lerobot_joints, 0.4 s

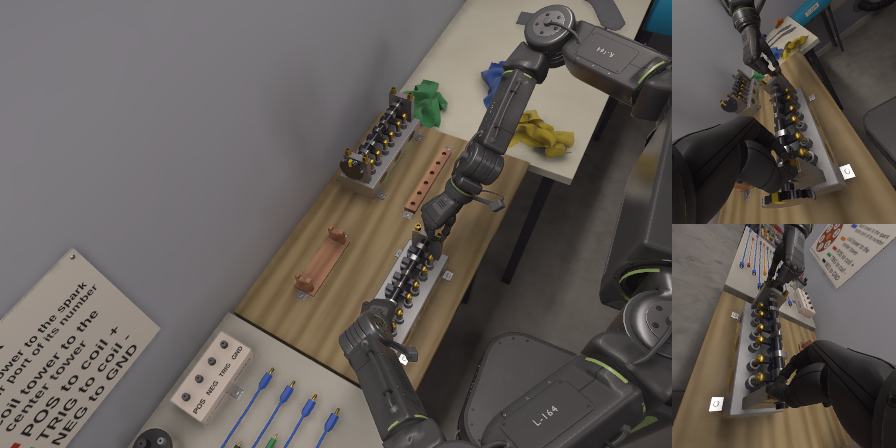R joints 87 36 -117 119 43 -40 53, 421 -22 155, -2 -2 -100, 60 80 -3, 0, tips 22 34 104, 17 47 104, 5 37 55, -8 35 49, -18 34 44. L joints 87 65 -115 107 110 -38 -53, 438 231 154, -1 3 -100, -23 97 4, 1, tips 14 -30 103, 13 -49 104, 6 -38 53, -8 -36 47, -18 -35 43. Torso joints 867. Base. Camera 274 560 1108, 33 -45 -83, -88 -46 -10
{"right_j1.pos": 86.6, "right_j2.pos": 35.8, "right_j3.pos": -116.5, "right_j4.pos": 118.5, "right_j5.pos": 42.9, "right_j6.pos": -39.8, "right_j7.pos": 52.6, "right_grip.pos": 0, "right_thumb_x.pos": 22.0, "right_thumb_y.pos": 34.2, "right_thumb_z.pos": 104.2, "right_index_x.pos": 16.6, "right_index_y.pos": 47.2, "right_index_z.pos": 103.7, "right_middle_x.pos": 5.4, "right_middle_y.pos": 37.0, "right_middle_z.pos": 54.8, "right_ring_x.pos": -8.1, "right_ring_y.pos": 35.1, "right_ring_z.pos": 48.9, "right_little_x.pos": -17.9, "right_little_y.pos": 34.3, "right_little_z.pos": 44.2, "left_j1.pos": 87.0, "left_j2.pos": 65.5, "left_j3.pos": -114.8, "left_j4.pos": 106.8, "left_j5.pos": 110.4, "left_j6.pos": -37.8, "left_j7.pos": -52.5, "left_grip.pos": 1, "left_thumb_x.pos": 13.9, "left_thumb_y.pos": -30.1, "left_thumb_z.pos": 103.2, "left_index_x.pos": 13.4, "left_index_y.pos": -49.0, "left_index_z.pos": 104.1, "left_middle_x.pos": 5.7, "left_middle_y.pos": -38.1, "left_middle_z.pos": 52.5, "left_ring_x.pos": -8.1, "left_ring_y.pos": -35.7, "left_ring_z.pos": 47.0, "left_little_x.pos": -18.4, "left_little_y.pos": -35.5, "left_little_z.pos": 42.5, "t1.pos": 866.9, "forward.pos": 0.0, "left.pos": 0.0, "turn_left.pos": 0.0}

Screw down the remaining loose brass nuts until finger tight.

{"right_j1.pos": 87.1, "right_j2.pos": 36.2, "right_j3.pos": -116.8, "right_j4.pos": 118.8, "right_j5.pos": 43.6, "right_j6.pos": -39.6, "right_j7.pos": 51.9, "right_grip.pos": 13, "right_thumb_x.pos": 13.7, "right_thumb_y.pos": 20.9, "right_thumb_z.pos": 105.4, "right_index_x.pos": 12.3, "right_index_y.pos": 57.4, "right_index_z.pos": 104.9, "right_middle_x.pos": 5.4, "right_middle_y.pos": 36.5, "right_middle_z.pos": 60.6, "right_ring_x.pos": -8.1, "right_ring_y.pos": 33.9, "right_ring_z.pos": 54.9, "right_little_x.pos": -17.6, "right_little_y.pos": 33.2, "right_little_z.pos": 47.7, "left_j1.pos": 85.2, "left_j2.pos": 63.7, "left_j3.pos": -112.1, "left_j4.pos": 103.9, "left_j5.pos": 115.5, "left_j6.pos": -43.3, "left_j7.pos": -63.5, "left_grip.pos": 0, "left_thumb_x.pos": 17.8, "left_thumb_y.pos": -66.7, "left_thumb_z.pos": 80.0, "left_index_x.pos": 22.3, "left_index_y.pos": -11.6, "left_index_z.pos": 75.6, "left_middle_x.pos": 5.7, "left_middle_y.pos": -37.6, "left_middle_z.pos": 53.2, "left_ring_x.pos": -8.2, "left_ring_y.pos": -35.1, "left_ring_z.pos": 47.0, "left_little_x.pos": -18.0, "left_little_y.pos": -35.1, "left_little_z.pos": 42.8, "t1.pos": 866.9, "forward.pos": 0.0, "left.pos": 0.2, "turn_left.pos": 0.0}
